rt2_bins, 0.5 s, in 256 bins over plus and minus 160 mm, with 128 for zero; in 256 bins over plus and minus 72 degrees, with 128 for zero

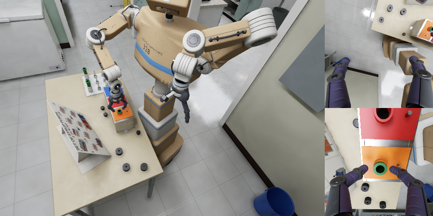R 335 -58 176, -1 0 -100, -94 35 1, 46, tips 0 -31 146, 0 31 146. L 287 334 517, 0 0 -100, 0 -100 0, 126, tips 0 75 146, 0 -74 147. Base. Camera 688 586 1093, -49 -39 -78, -71 70 10

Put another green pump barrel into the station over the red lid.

0 126 44 137 128 128 128 158 128 128 128 128 128 128 128 127 128 128 128 128 0 128 128 128 128 128 128 128 128 128
